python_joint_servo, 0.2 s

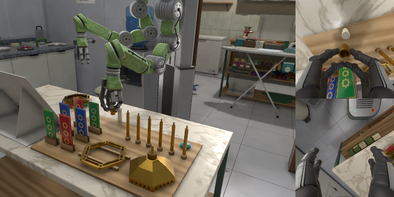R joints 13 -27 92 51 111 158 8, 451 -284 1001, 0 0 -100, 0 100 0, 126, tips 18 -74 147, 18 74 147, -18 74 147, -18 -74 147. L joints 27 -9 47 78 127 139 30, 465 395 917, 13 6 -99, -35 94 1, 23, tips 18 19 147, 18 -20 147, -18 -7 142, -18 6 142. Torso joints 751. Base. Camera 716 1288 1315, -41 -84 -35, -90 43 3
right.servo_j([0.230, -0.477, 1.612, 0.898, 1.939, 2.760, 0.138])
right.gripper.move(0.126)
right.move_thumb(0.018, -0.074, 0.147)
right.move_index(0.018, 0.074, 0.147)
right.move_middle(-0.018, 0.074, 0.147)
right.move_ring(-0.018, -0.074, 0.147)
left.servo_j([0.480, -0.151, 0.823, 1.364, 2.215, 2.434, 0.516])
left.gripper.move(0.023)
left.move_thumb(0.018, 0.019, 0.147)
left.move_index(0.018, -0.020, 0.147)
left.move_middle(-0.018, -0.007, 0.142)
left.move_ring(-0.018, 0.006, 0.142)
torso.move(0.751)
base.move(0.000, 0.000, 0.000)

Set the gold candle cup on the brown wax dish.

right.servo_j([0.231, -0.477, 1.612, 0.898, 1.940, 2.760, 0.138])
left.servo_j([0.348, -0.115, 0.799, 1.360, 2.198, 2.446, 0.631])
left.gripper.move(0.007)
left.move_thumb(0.018, 0.006, 0.142)
left.move_index(0.017, -0.001, 0.140)
left.move_middle(-0.018, -0.003, 0.141)
left.move_ring(-0.018, 0.003, 0.141)
